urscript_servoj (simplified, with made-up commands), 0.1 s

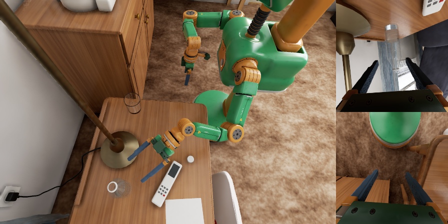R joints 83 10 -84 110 86 -97 99, 278 5 534, 0 0 -100, 0 100 0, 80. L joints 9 55 12 98 10 -58 43, 465 525 631, 71 61 -34, -65 76 2, 80. Torso joints 404. Camera 375 610 1235, -1 -47 -88, -100 -6 4
right: servoj([1.4537, 0.1715, -1.4588, 1.9187, 1.4928, -1.6967, 1.7352])
right: rq_move(0)
left: servoj([0.1493, 0.9530, 0.2106, 1.7024, 0.1684, -1.0057, 0.7527])
left: rq_move(0)
set_torso([0.404])

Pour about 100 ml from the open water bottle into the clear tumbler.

right: servoj([1.4645, 0.1700, -1.4504, 1.9191, 1.5063, -1.7033, 1.7378])
left: servoj([0.1548, 0.9627, 0.2097, 1.7056, 0.1784, -1.0142, 0.7514])
set_torso([0.379])
